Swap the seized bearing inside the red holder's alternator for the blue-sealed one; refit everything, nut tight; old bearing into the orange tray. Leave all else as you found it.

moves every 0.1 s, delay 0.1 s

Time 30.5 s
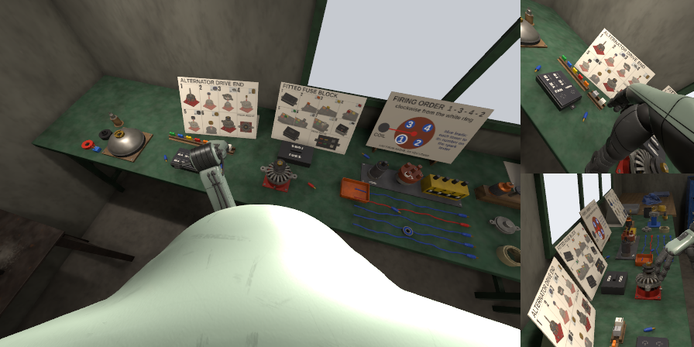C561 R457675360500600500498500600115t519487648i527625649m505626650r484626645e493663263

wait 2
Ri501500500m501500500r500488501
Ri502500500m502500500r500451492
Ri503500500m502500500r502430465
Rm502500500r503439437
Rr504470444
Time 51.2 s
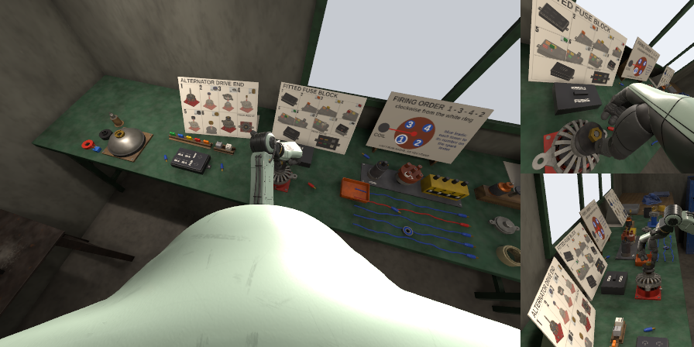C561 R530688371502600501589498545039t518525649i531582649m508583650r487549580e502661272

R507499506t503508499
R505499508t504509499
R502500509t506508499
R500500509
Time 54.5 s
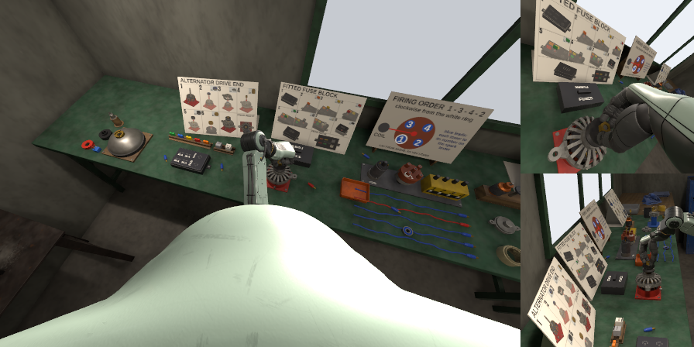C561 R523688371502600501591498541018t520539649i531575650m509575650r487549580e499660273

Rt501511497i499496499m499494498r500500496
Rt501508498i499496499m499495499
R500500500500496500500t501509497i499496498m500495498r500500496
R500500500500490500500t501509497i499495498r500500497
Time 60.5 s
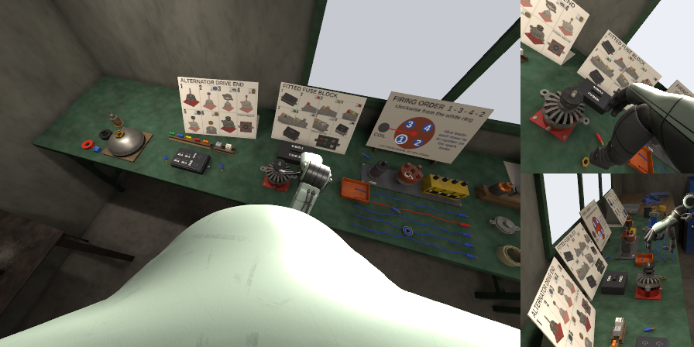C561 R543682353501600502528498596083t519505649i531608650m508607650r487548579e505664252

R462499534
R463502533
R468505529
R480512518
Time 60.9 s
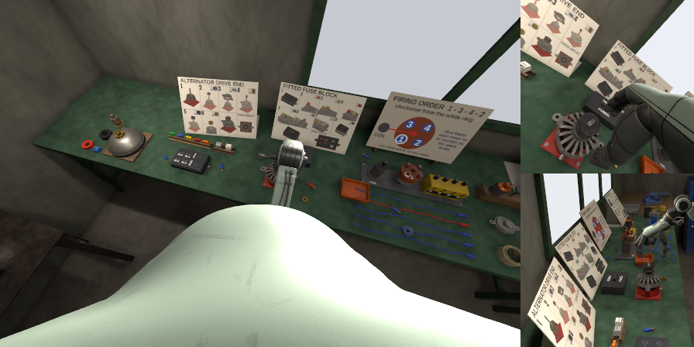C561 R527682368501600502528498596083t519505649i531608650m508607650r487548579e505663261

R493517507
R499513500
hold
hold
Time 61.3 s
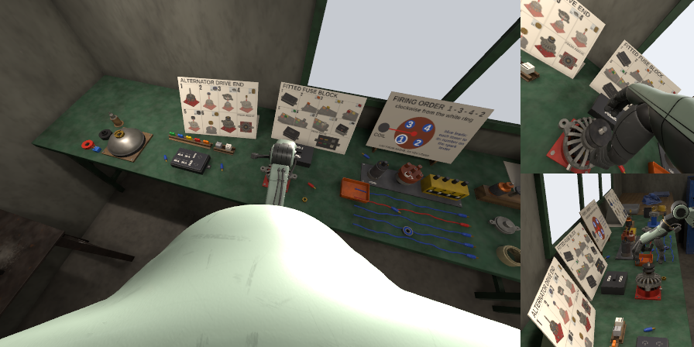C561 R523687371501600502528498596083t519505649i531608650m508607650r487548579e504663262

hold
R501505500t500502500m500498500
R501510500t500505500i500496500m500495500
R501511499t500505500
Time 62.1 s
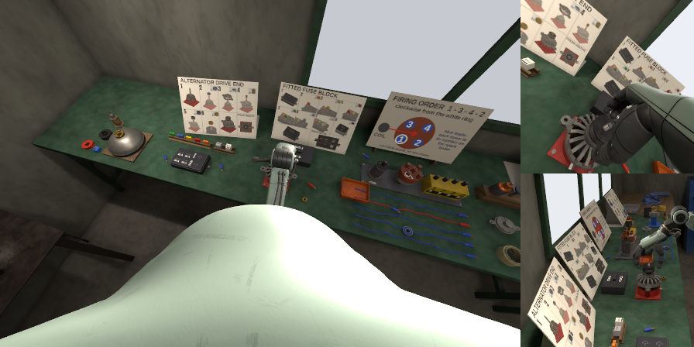C561 R523693371501600502528498596070t520512649i530602650m508600650r487548579e504663260

R500505500t500504500i500496500m500495500
Rt500504500i500496500m500495500
Rt500504500i500496500m500495500
R500500500t500504500i500495500m500495500
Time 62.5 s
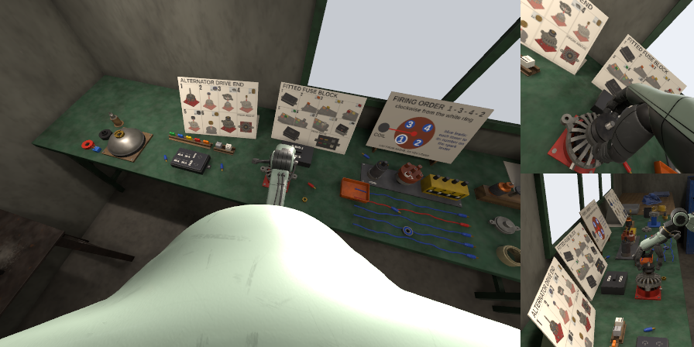C561 R523695371501600502528498596060t520516649i530597650m508594650r487548579e504664259

Rt500504500i500495500m500495500
Rt500504500i500495500m500495500
Rt500504500i500494500m500495500
Rt500504500i500494500m500500499
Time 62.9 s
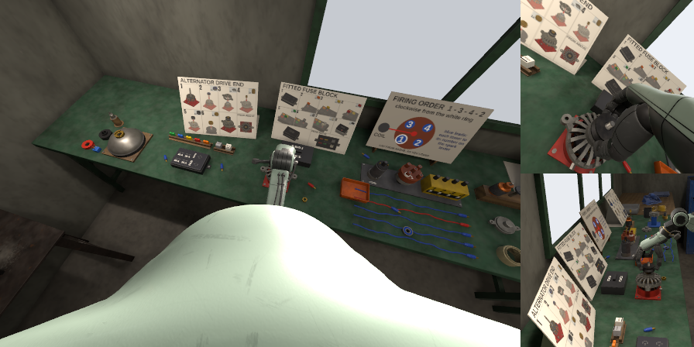C561 R523695371501600502528498596050t520521649i530591650m508588650r487548579e504664259

Rt500504500i500494500m500501500
Rt500503499i500498499m500497499
Rt500510499i500495499m500493499r500501498
Rt501516497i499492498m500489497r500500496
Rt501518496i499491498
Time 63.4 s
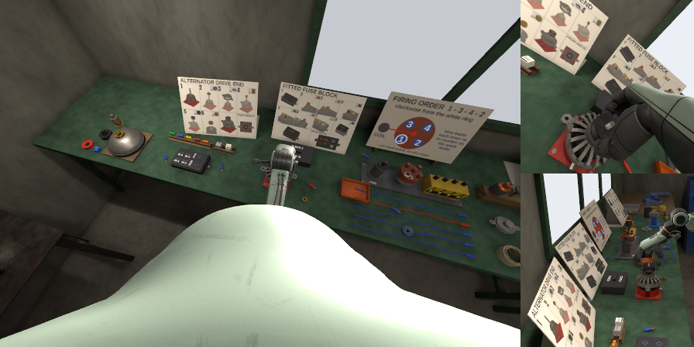C561 R523695371501600502528498596046t520523649i531588650m508588650r487548579e504663259

R500498499t501519496i499490498m499488497r500500496
R500488499m499487497r500500497
R500476500r500500497
R500464500t502517497m500487496r500501497
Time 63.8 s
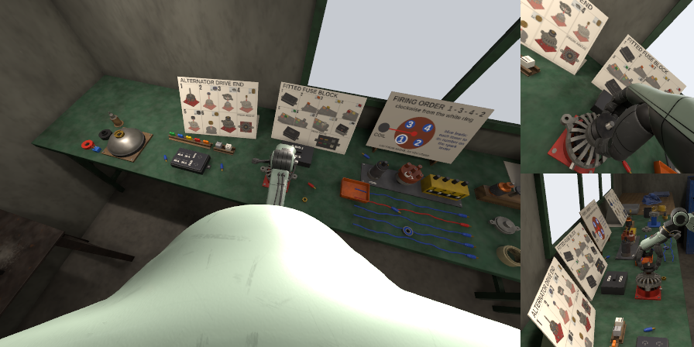C561 R523693371501600502528498596044t520525648i531587650m508588650r487548574e504663259

R497461501
R487469509r500501497
R476481518
R466490525r500501497
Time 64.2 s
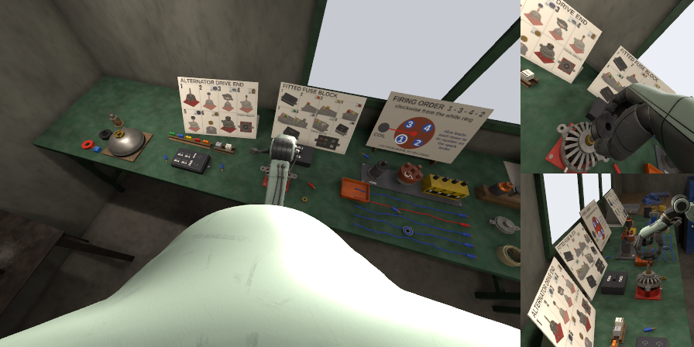C561 R521679373501600503528497596044t520525648i531587650m508588651r487549571e504662266

R460496528
R459500528
R462502526r500502499
R466506524
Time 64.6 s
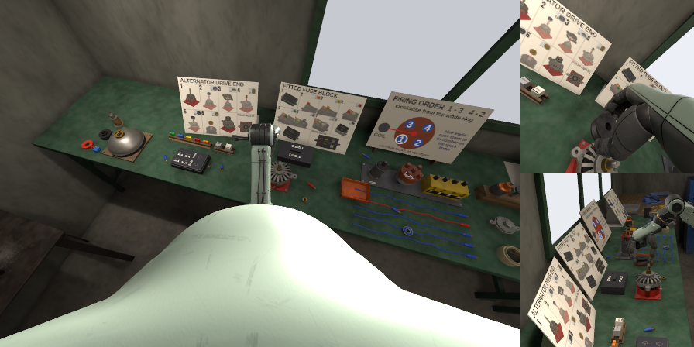C561 R505677384501600502528498596044t520525648i531587650m508588651r487550568e501659276

R470512521
R476519516
R481525513
R486531509
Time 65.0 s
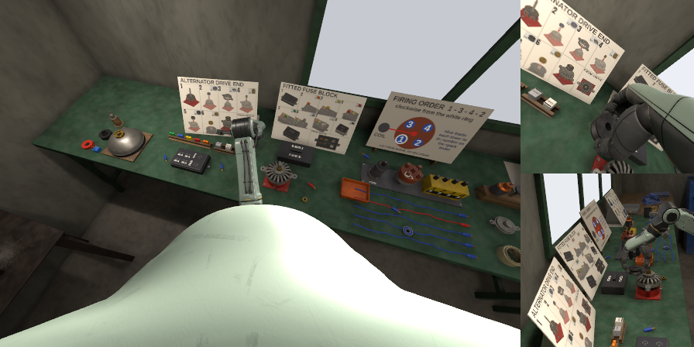C561 R491683394501600501528498596044t520525648i531587650m508588651r487552567e496657283

R491537506
R496544503
R500547500
R501548499
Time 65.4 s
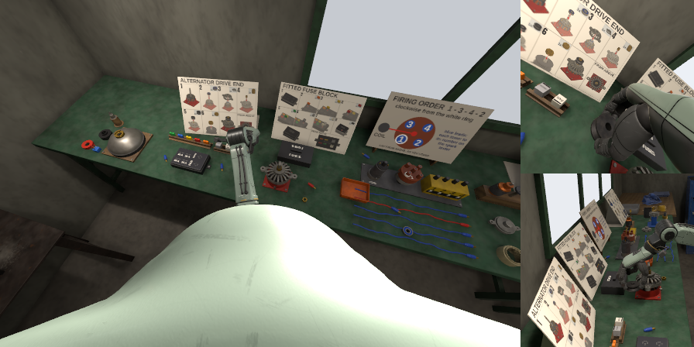C561 R486700397501600501528498596044t520525648i531587650m508588651r487552567e495657282

R501545499
R501537499
R502527499
R502518499
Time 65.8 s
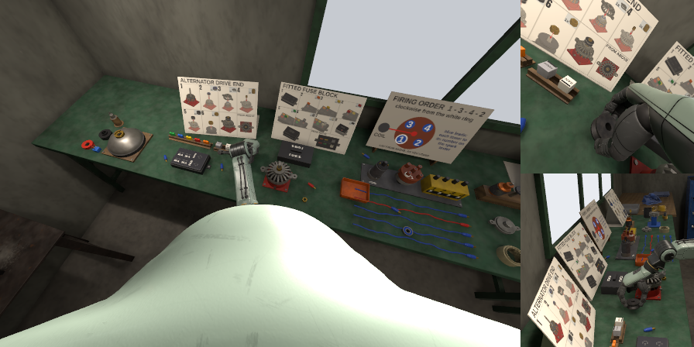C561 R486720397501600502527498596044t520525648i531587650m508588651r487552567e495658281

R501512498
R500505499
hold
hold
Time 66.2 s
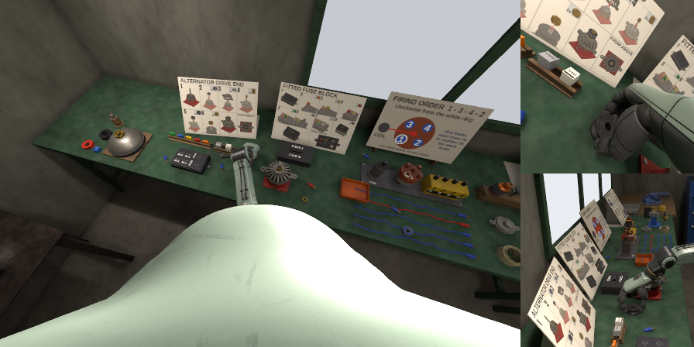C561 R486725398501600503528497596044t520524648i531587650m508587650r487552567e495658282

Rt500509498i499496499m500494498
Rt500501500i500500501m500499500
Rt500499500i500501500m500501500
Rm500501500
R501501499t500499500i500500499m500502500
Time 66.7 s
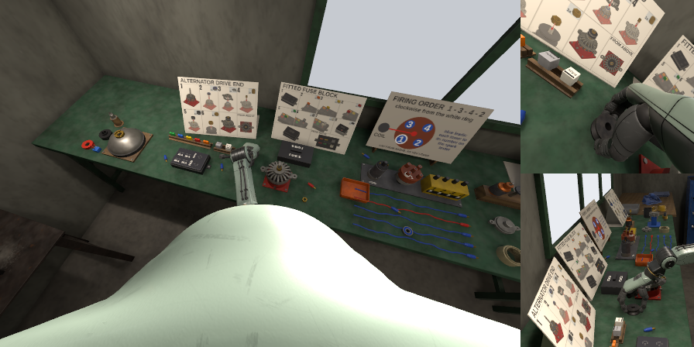C561 R486725398501600503528497596046t520523648i531588650m508588650r487552567e495658282

Rt500498500i500501500
R501500500t500494500i500505500m500506500r500500501
Rt499489500i499510500m500510500r500498505
Rt499485500i499513499m500512499r500499506
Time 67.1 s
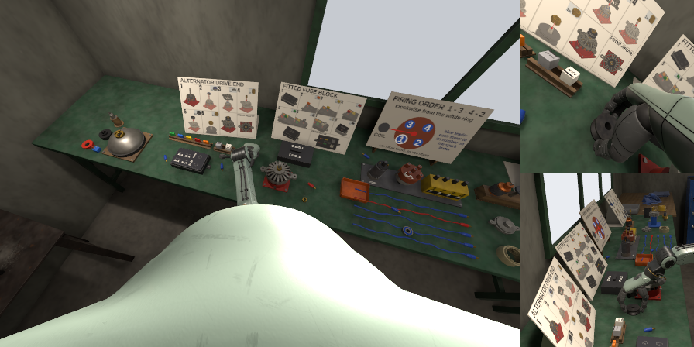C561 R486725397501600502528498596053t520520648i532592650m508592650r487552568e495658281

R500497500t499486500i499508500m500507500r500499506
R499488500t499492500i500503500r500499506
R499476500t500501500r500498505
R500463500t500505500i500499500r500498505
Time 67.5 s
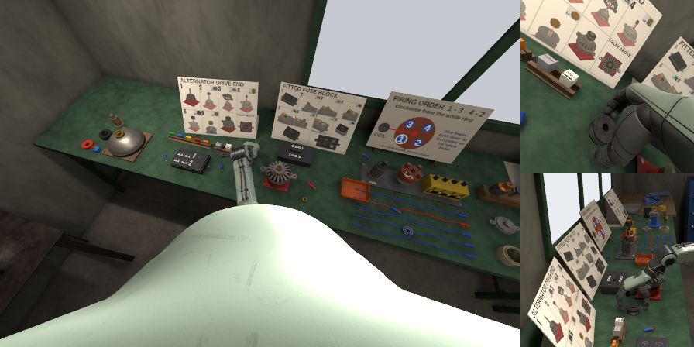C561 R486721397501600502528498596077t519506648i531601650m508602650r487550576e495658281

R500454500
R501451500
R503452499
R506456497
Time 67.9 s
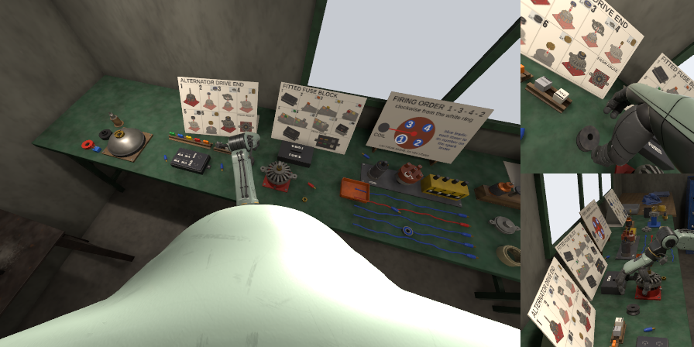C561 R487701397501600503528497596071t519511648i531601650m508601650r487548580e495658281

R510462493
R517469489
R522475485
R527481481
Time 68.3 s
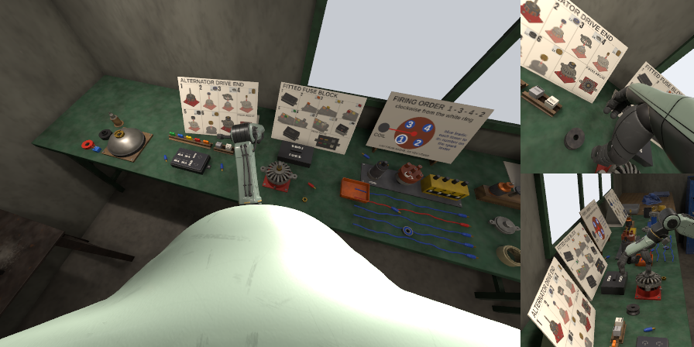C561 R492686393501600503528497596071t519511648i531601650m508601650r487548580e497658281

R532487478
R537494475
R540498473
R541500471
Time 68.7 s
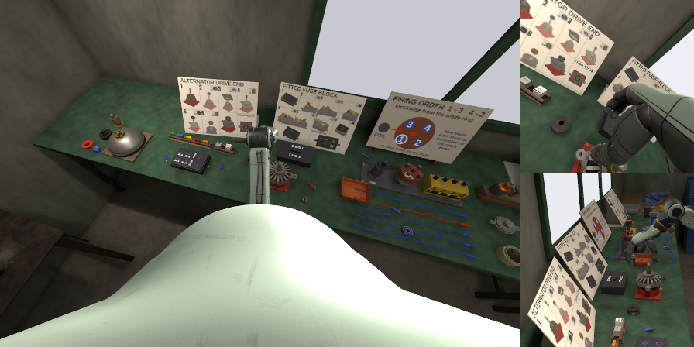C561 R507681383500600503527497596071t519511648i531601650m508601650r487548580e501660274

R539503472
R529514479
R518525488
R509527495
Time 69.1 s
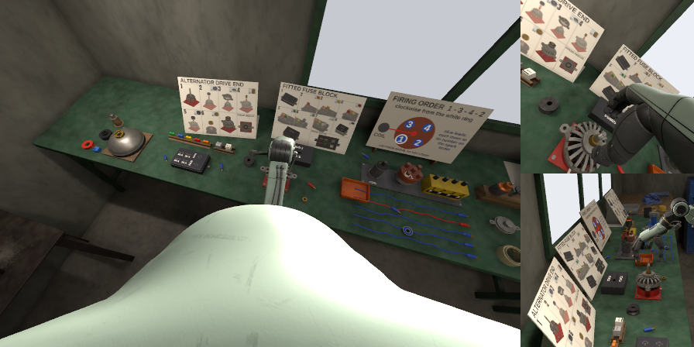C561 R522685372500600503527497596071t519511648i531601650m508601650r487548580e504663264

R502522499
R500513500
hold
hold
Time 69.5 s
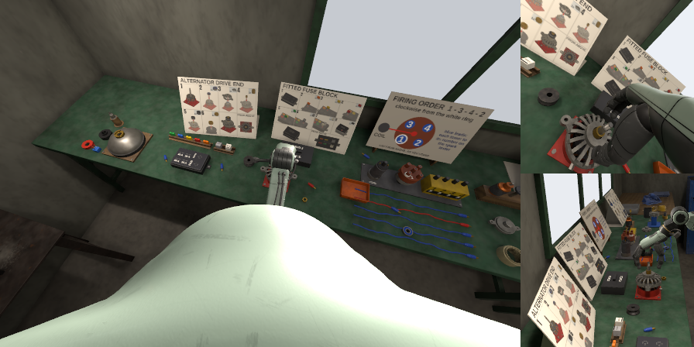C561 R523693371501600502527498596071t519511648i531601650m508601650r487548580e504663259

hold
R499501500t500502500i500498500m500498499
R499503500t500506500i500495500m500495499
R500504500i500495500
R500504500t500505500i500495500m500495500
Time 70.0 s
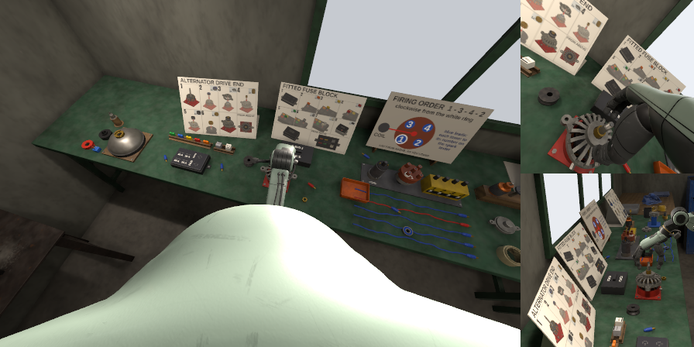C561 R523694371501600502528498596065t519514648i531598650m508598649r487548580e504663259

R500504500t500504500i500495500m500496500
R500504500t500504500i500495500m500496500
R500504500t500504500i500495500m500496500
R500503500t500504500i500495500m500496500
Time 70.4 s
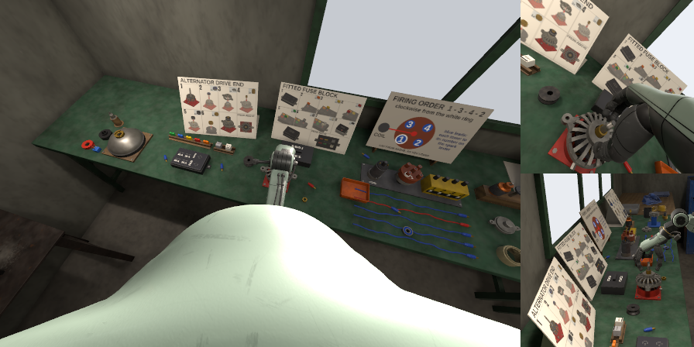C561 R523696371501600502528498596054t519519648i531592650m508593649r487548580e504664259

R500503500t500504500i500496500m500496500
R500503500i500496500m500496500
R500503500t500503500i500496500m500496500
R500502500t500503500i500496500m500496500
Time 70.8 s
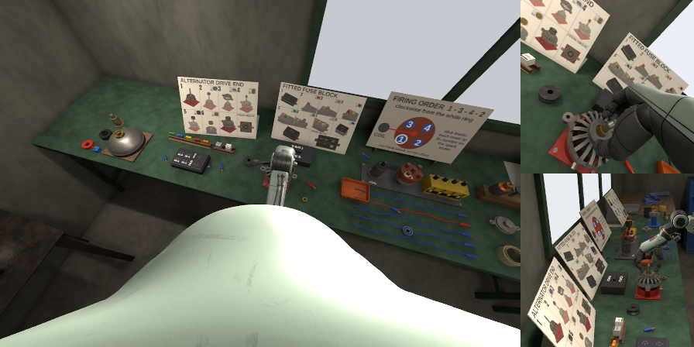C561 R523697371501600502528498596045t520523648i531587650m508588649r487548580e503664258

R500502500t500504500i500496500m500496500
R500502500i500496500m500496500
R500502499t500504500i500496500m500496500
R500502499t500504500i500496500m500496500
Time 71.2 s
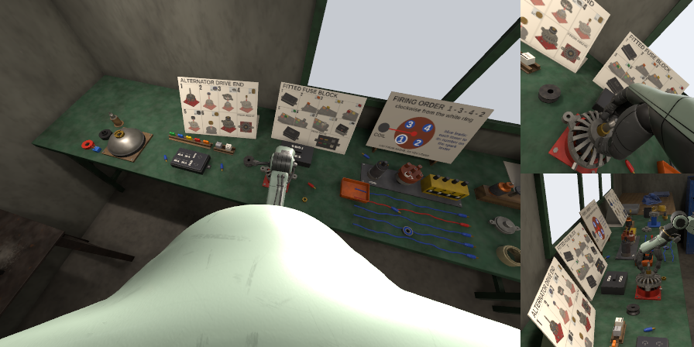C561 R523698371501600502528498596037t520527648i531581650m508583649r487548580e503664258

R500501500t500504500i500496500m500496500
Rt500504500i500496500m500496500
Rt500504500i500496500m500496500
Rt500504500i500496500m500496500
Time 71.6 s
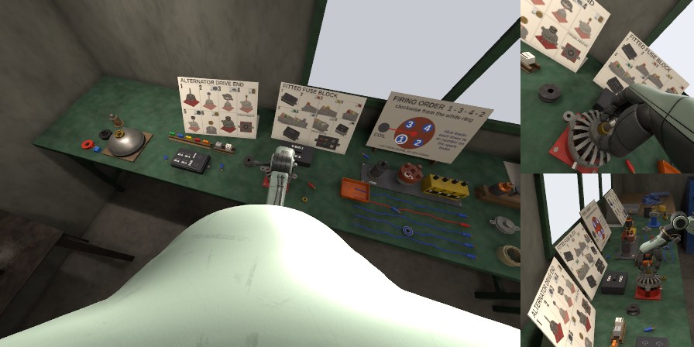C561 R523698371501600502528498596026t520532648i531576650m508578649r487548580e503664258

Rt500504500i500496500m500496500
Rt500501500i500496500m500496500
Rt500498500i500495500m500496500
Rt499500500i500499500m500501500
Rt500504499i500498499m500499499r500500499
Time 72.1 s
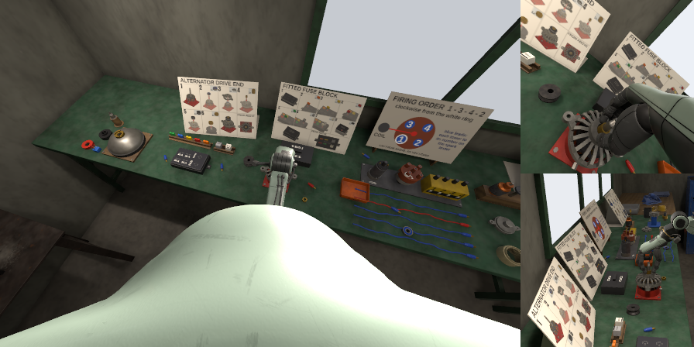C561 R523698371501600502528498596020t520534649i531572650m508573650r487548580e503664258

Rt500511498i499496498m500497498r500500497
Rt501515496i499493497m500494497r500500496
Rm500494498
R500493500t501512497i499493498m500494498r500500497
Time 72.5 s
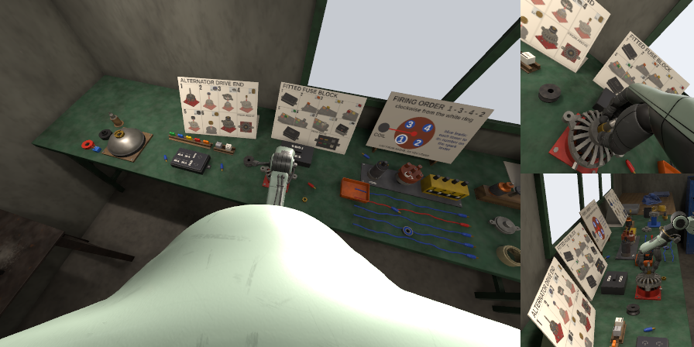C561 R523698371501600502528498596014t519539648i531571649m508573649r487548576e503664258

R500482500r500500497
R500471500t501509498i499494499r500500497
R500463500t501507499i499495499m500496499r500501497
R502460499t501508498m500495498r500501497
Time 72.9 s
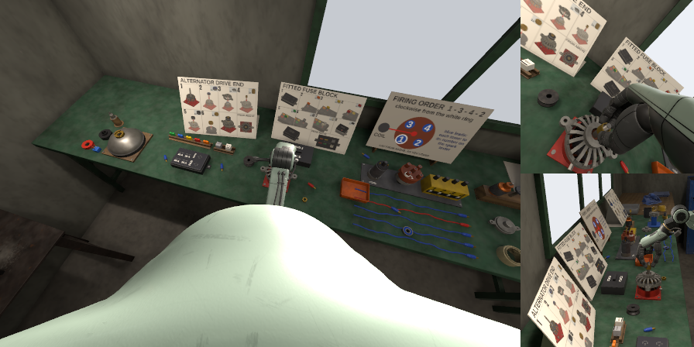C561 R523689371501600503528497596014t520539648i531571650m508573649r487548573e504663260

R505463497t501511497i498494498m500495498r500501497
R515473491t502513496m499494498r500501497
R530487482
R540496477r500501498
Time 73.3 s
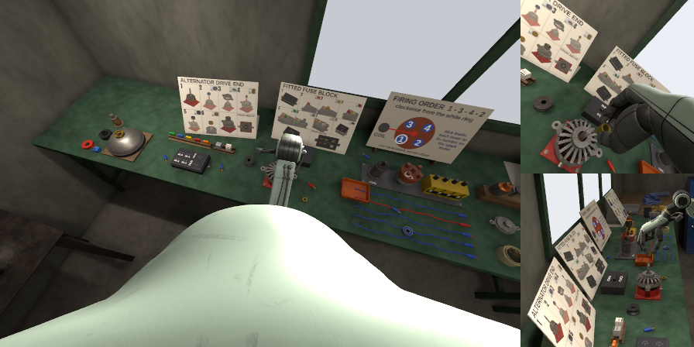C561 R528675368501600503528497596014t520539648i530571650m508573649r487550569e506662264

R543499475t501512496i499493497r500502498
R544500474
R544501474
R543501475
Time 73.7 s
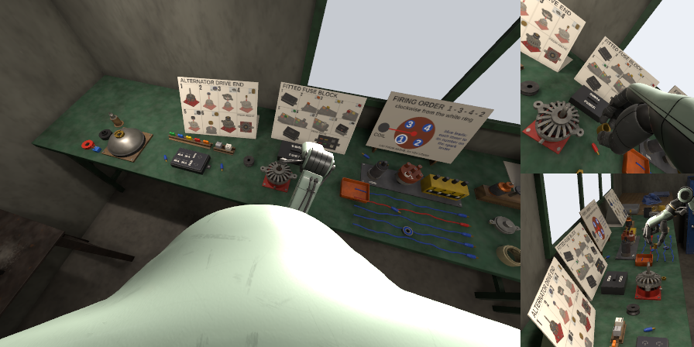C561 R548675357500600503527497596014t520539648i531571649m507573649r487552567e509663260

R542502476
R538505478
R534510480
R529516483
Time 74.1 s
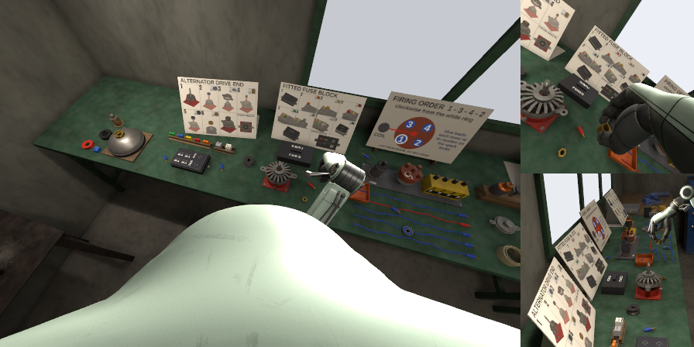C561 R565677346500600503527497596014t520539648i531571649m507573649r487552567e512663258

R523523486
R518530489
R513535492
R507541495
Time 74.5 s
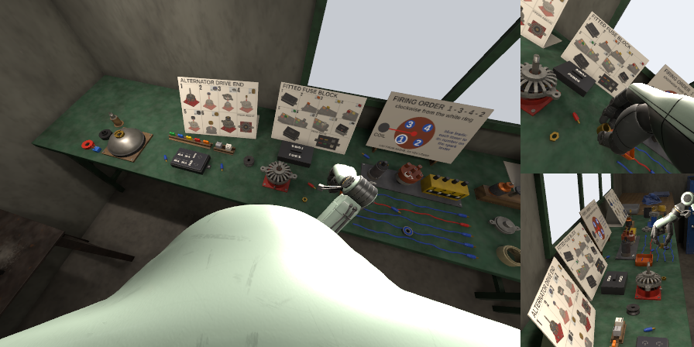C561 R576688340500600502527498596014t519539648i531571649m507573649r487552567e513663256

R503546498
R500548500
R499548500
R499542500
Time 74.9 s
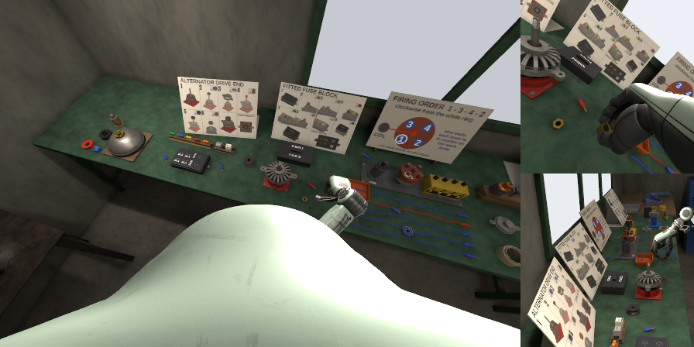C561 R577709339500600502527498596014t519539648i531571649m507573649r487552567e510664252

R499533500
R499523500
R499516500
R499510500
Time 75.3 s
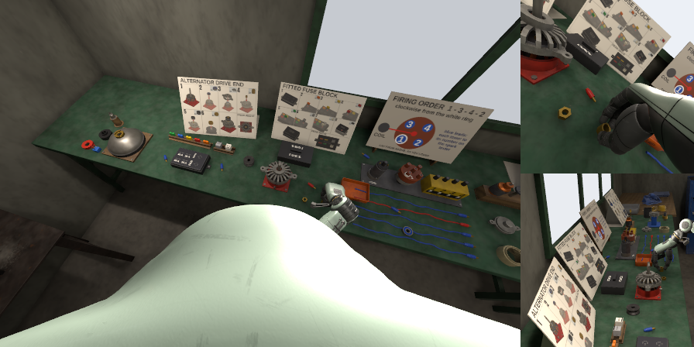C561 R577722339500600502528498596014t519539648i531571649m507573649r487552567e508664251

Rt501507498i499496499m501496498
Rt501508498
Rt501510498i499495499m500495498
Rt501511497i499494498
Rt500506498i500497499m500497499
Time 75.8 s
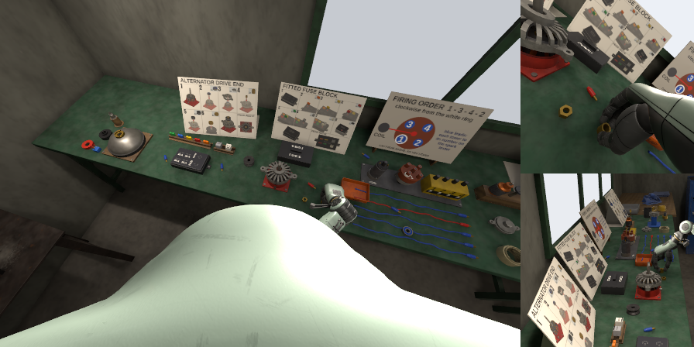C561 R577724339501600503528497596015t520538648i531571650m508573649r487552567e508664251

R500501500t500500499i500501500m501500500
Rt500499500m500501500
Ri500501500m500501500
R499500500t500499500i500501500m500501500
Rt500499500i500502500m500502500
R500499500t500495500i500506500m500506500r500500501
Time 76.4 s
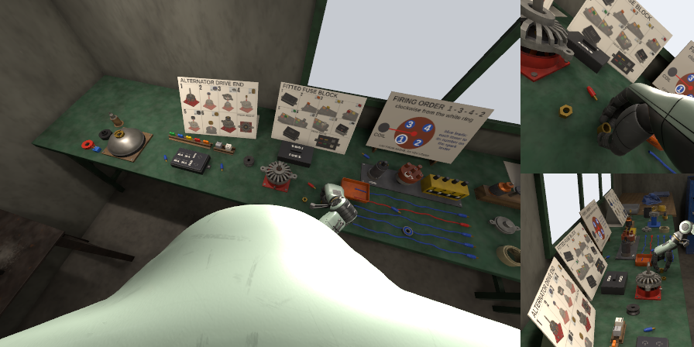C561 R577724339501600502528498596018t519537648i531573650m508574649r487552567e508664251

Rt500491500i500511500m500510500r500498505
R500493500t500488500i500513500m500512500r500498506
R500482500t500488500i500513500m500512500r500499506
R500471500t500488500i500512500m500511500r500499507
